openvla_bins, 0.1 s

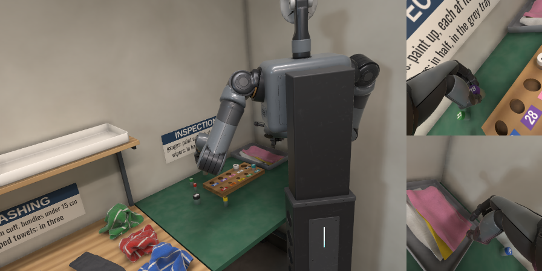R 405 48 1639, 7 90 44, 55 -40 74, 11, tips 17 27 124, 25 66 125, 6 43 74, -13 40 67. L 9 171 1554, 13 93 34, 31 29 -90, 19, tips 17 -28 123, 25 -63 124, 6 -64 125, -14 -43 56. Base. Camera 770, -13 -93 -34

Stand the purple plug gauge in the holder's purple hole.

128 128 128 128 128 128 31 128 128 128 128 128 128 128 128 128 128 128 128 137 128 123 128 128 128 12 128 128 128 128 128 128 128 128 128 128 128 128 128 128 128
